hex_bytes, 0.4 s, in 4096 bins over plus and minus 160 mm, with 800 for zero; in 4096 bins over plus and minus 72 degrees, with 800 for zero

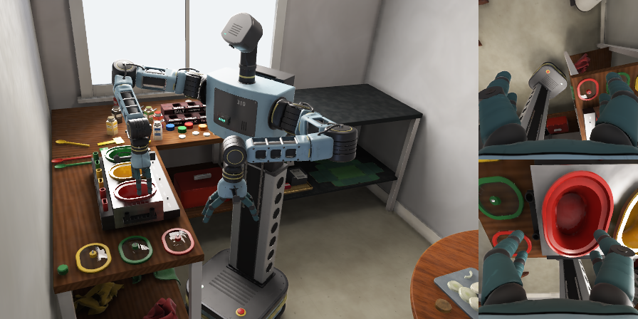R -307 848 1285, -1 100 0, -36 0 93, 102, tips 19 -58 131, 19 60 131, -19 61 131, -19 -60 131. L 21 761 999, 0 100 0, -99 0 -14, 112, tips 19 76 126, 19 -75 126, -19 -75 126, -19 75 126. Base. Camera 1013, 3 49 87, 100 -6 0

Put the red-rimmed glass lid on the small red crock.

5B84517F87FF7F47F36A48008B580180075780280074D80280088F8028057FE802800800800000800800800800800800800800800800800800800800800
